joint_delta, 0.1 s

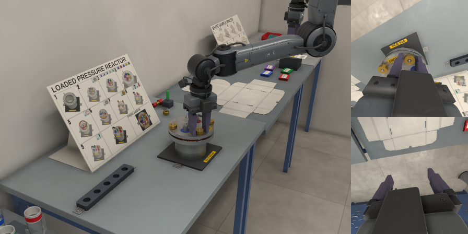R joints -40 12 -7 138 31 -98 -18, 200 -270 1099, 0 0 -100, 0 -100 0, 94. L joints -4 -6 34 89 17 -83 93, 322 444 944, 0 0 -100, 59 80 0, 36. Torso joints 726. Base. Camera -114 1453 1510, 41 -80 -43, -89 -46 1

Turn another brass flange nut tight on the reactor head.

R500499500498500502499500 L515496488487617508671500 T501 B500500500
